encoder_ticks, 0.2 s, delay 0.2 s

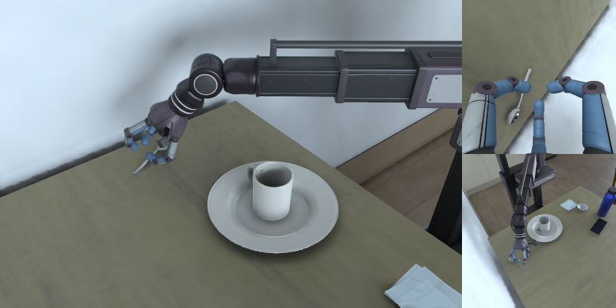R joints 39 121 134 0 -50 30, 714 -535 61, 50 -40 -77, 20 -81 55, 29, tips 0 -22 133, 19 11 133, -19 11 133. Torso joints 530. Camera 1044 254 702, -47 -63 -62, -80 60 -1
2491,121,134,2049,1477,2394,29,0,-22,133,19,11,133,-19,11,133,530

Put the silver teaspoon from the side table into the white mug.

2490,129,143,2048,1438,2395,29,0,-22,133,20,11,133,-19,11,132,530
